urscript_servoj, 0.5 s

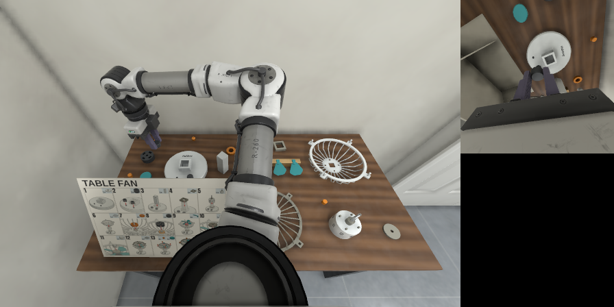R joints 17 104 -95 99 -77 89 1, 672 261 225, -1 -9 -100, 98 -17 0, 25. Torso joints 675. Base. Head 0 52. Camera 245 0 700, 62 0 -78, 0 -100 0
servoj([0.2911, 1.8189, -1.6499, 1.7276, -1.3363, 1.5504, 0.0182])
rq_move(197)
set_torso([0.675])
set_base([0.000, 0.000, 0.0000])
set_head([-0.0009, 0.8998])

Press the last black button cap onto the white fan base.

servoj([0.2853, 1.6999, -1.8637, 1.8082, -1.4914, 1.4673, 0.0962])
rq_move(255)
set_head([-0.0033, 0.8975])
